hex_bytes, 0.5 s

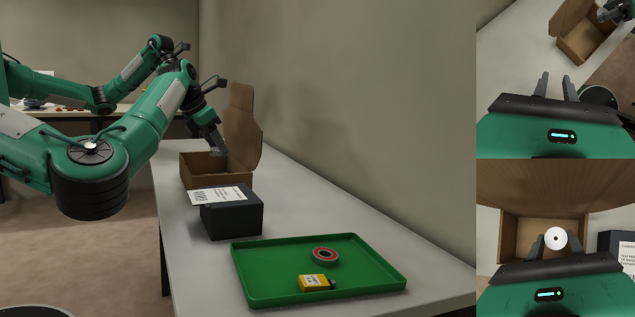R -47 205 830, 46 85 25, 51 -2 -86, 46. L -180 105 1119, 45 82 -35, -61 0 -80, 30. Base. Camera 1156, 1 27 96, 100 -3 0

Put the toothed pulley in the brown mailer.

8F23C38D48B17F36D6AB67F97FA7FE800800800BA5800800800
